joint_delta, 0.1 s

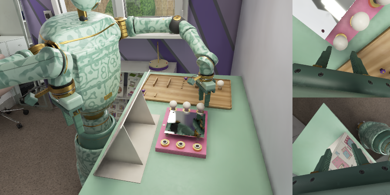R joints 141 77 -116 120 -117 121 100, 395 -373 281, 0 0 -100, -99 17 0, 53. L joints 105 28 -117 71 -99 79 -115, 598 210 93, 1 -2 -100, -74 68 -2, 50. Torso joints 275. Base. Camera 891 -659 700, -50 68 -54, 83 56 -7

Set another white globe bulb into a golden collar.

L489522503428515517564508 B500500500
